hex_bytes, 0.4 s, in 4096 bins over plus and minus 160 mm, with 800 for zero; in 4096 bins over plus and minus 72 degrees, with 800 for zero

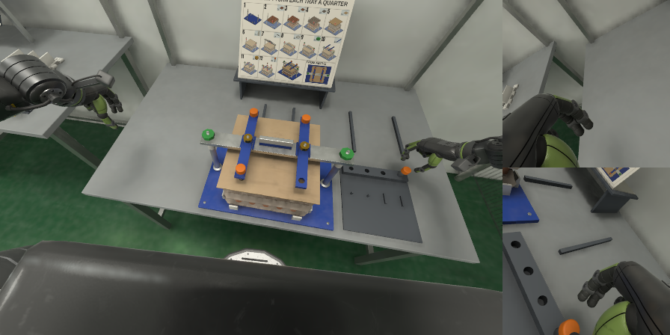R 560 583 361, -2 100 0, -37 -1 93, 38, tips 15 20 124, 24 73 125, 7 73 125, -10 40 66, -21 39 59. L -396 417 417, -1 100 1, 23 1 -97, 51, tips 15 -14 124, 24 -80 125, 6 -80 125, -10 -40 66, -21 -39 60. Base. Camera 1413, 0 86 51, 100 0 0

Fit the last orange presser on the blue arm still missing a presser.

7C37CB8CA8087FC81B99580080080080080080080080080080080080080080080080080080080080080078E800800800800800800800800800800800800800800800800800800
